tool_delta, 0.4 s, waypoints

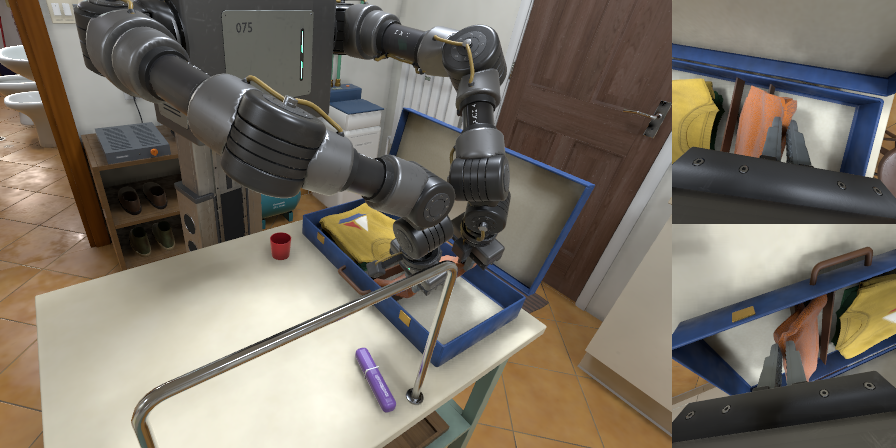R 200 525 605, 17 90 41, -56 -25 79, 8. L 331 525 686, 16 90 40, 55 25 -79, 8. Base. Camera 624, 4 54 84, 100 -7 0

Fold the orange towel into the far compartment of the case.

R501491503505499499495 L500508503495501499497 B500500500
